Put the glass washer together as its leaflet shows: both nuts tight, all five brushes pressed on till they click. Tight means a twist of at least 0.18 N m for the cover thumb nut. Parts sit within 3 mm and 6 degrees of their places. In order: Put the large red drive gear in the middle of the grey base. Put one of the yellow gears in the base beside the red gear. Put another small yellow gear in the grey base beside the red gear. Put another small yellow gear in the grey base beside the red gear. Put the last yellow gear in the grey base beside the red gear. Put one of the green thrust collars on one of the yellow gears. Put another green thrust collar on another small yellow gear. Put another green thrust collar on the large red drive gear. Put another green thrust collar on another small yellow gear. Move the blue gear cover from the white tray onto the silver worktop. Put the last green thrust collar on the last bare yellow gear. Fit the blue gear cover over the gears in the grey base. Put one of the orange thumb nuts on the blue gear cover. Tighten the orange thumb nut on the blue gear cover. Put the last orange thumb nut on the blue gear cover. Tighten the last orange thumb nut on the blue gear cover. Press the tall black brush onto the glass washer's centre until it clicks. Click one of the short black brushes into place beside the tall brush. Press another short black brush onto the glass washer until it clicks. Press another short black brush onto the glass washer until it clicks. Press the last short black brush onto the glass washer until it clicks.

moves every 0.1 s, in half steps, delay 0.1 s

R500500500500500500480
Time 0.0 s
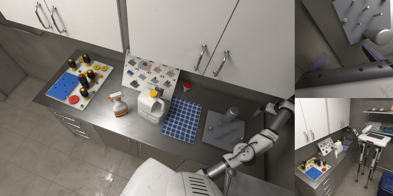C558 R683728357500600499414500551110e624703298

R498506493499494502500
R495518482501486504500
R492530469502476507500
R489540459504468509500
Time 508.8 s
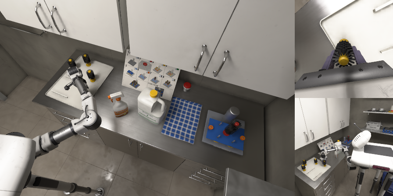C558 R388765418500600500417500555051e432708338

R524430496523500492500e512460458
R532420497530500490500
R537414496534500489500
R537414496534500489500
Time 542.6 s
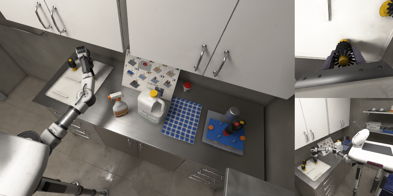C558 R392760462500600500506500600050e417710375

R567438477524506482500
R575442471529506479500
R579446470531506478500e569460424
R581444469530508475500
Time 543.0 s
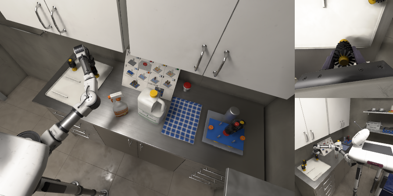C558 R403747457512598516509483598050e429703364

R581446469529508477500
R581444469529508477500
R581444469530508475500e543468421
R581442469532508476500e537468419
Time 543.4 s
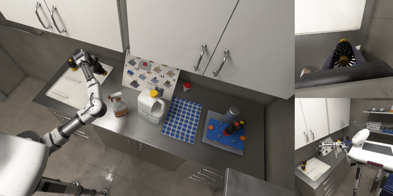C558 R420736451529589535509461592050e441696349

R580442466532506476500e533472418
R582442467530506475500e531480419
R582442467530508475500e526482422
R580442466531508478500e529508427
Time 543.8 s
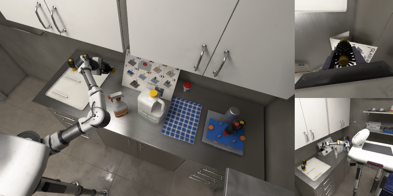C558 R436725445545573551505441581050e448690332

R578442466531508478500e530526431
R576444467529508477500
R561454474524506480500
R543468481516504486500
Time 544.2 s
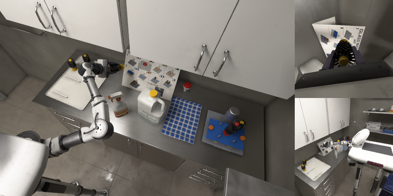C558 R452713438558553562498425566050e453693318

R524484490508502492500
R509494496
hold
hold
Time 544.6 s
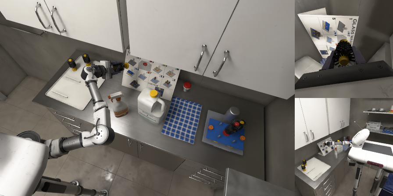C558 R458709435562544565494420560050e455694313

B501499499
B504494496
B509487492
B514479488
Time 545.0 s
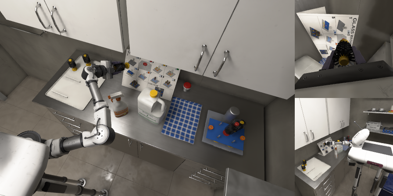C558 R460709435563544564494420560050e456694313

B518472484
B522466481
B525461479
B527458477
